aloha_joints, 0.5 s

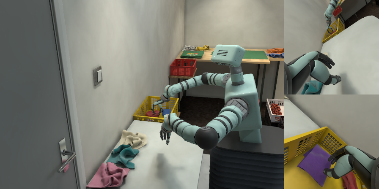R joints 61 69 -59 88 73 -50 57, 621 -312 118, -1 13 -99, 100 2 -1, 23, tips 13 21 104, 18 57 105, 3 58 105. L joints 51 90 -46 130 98 -47 11, 436 215 212, 3 -5 -100, -57 82 -6, 34, tips 13 -16 105, 18 -62 105, 3 -62 105. Torso joints 166. Base. Camera 147 1504 997, 29 -89 -36, -95 -29 -3
[0.888, 1.568, -0.799, 2.269, 1.715, -0.812, 0.200, 0.42, 0.013, -0.016, 0.105, 0.018, -0.062, 0.105, 0.003, -0.062, 0.105, 1.056, 1.197, -1.023, 1.544, 1.282, -0.874, 0.998, 0.29, 0.013, 0.021, 0.104, 0.018, 0.057, 0.105, 0.003, 0.058, 0.105, 0.166, 0.000, 0.000, 0.000]

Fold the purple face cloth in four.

[0.888, 1.568, -0.799, 2.270, 1.715, -0.812, 0.199, 0.42, 0.013, -0.016, 0.105, 0.018, -0.062, 0.105, 0.003, -0.063, 0.105, 0.971, 1.098, -1.014, 1.421, 1.245, -0.712, 0.963, 0.29, 0.013, 0.021, 0.104, 0.018, 0.057, 0.105, 0.003, 0.058, 0.105, 0.166, 0.000, 0.000, 0.000]
